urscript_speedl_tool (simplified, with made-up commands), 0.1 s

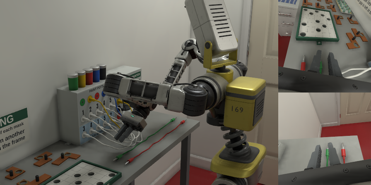R 174 658 1811, 26 57 77, 94 3 -34, 19. L -87 660 1417, -61 57 -55, -68 -3 73, 19. Base. Camera 756, 0 31 95, 100 0 0

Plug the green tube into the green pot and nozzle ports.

right: speedl(in_tool([-0.066, -0.015, 0.085, -0.59, 0.04, 0.24]), a=5)
right: rq_move(211)
left: speedl(in_tool([-0.081, -0.003, 0.039, 0.45, 0.02, -0.25]), a=5)
left: rq_move(211)
set_base([0.000, 0.000, 0.00])
